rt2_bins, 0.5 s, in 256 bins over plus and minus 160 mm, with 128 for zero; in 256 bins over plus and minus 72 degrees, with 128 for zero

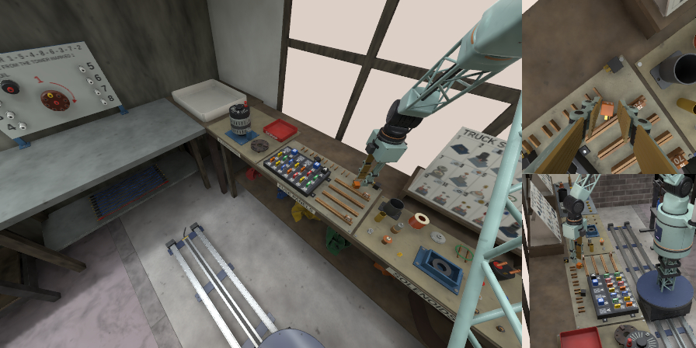R 781 323 53, 0 -1 -100, -71 -71 0, 37. Base. Camera 35 267 710, 47 48 -74, 71 -70 0

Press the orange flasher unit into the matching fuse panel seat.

0 128 130 126 128 128 128 202 128 128 128
